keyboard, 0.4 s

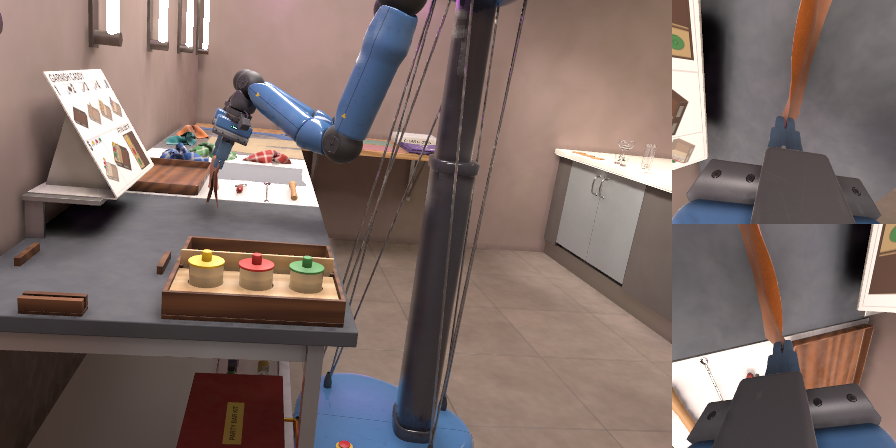R -328 280 1734, -31 95 -7, -93 -32 -19, 2. L -288 280 1549, -32 95 -6, 93 32 19, 2. Base. Camera 1286, 3 26 97, 99 -10 0

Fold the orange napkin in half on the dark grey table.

R> d14 r16 s4 q4 j3 L> d27 r16 s1 k1 q4 j3
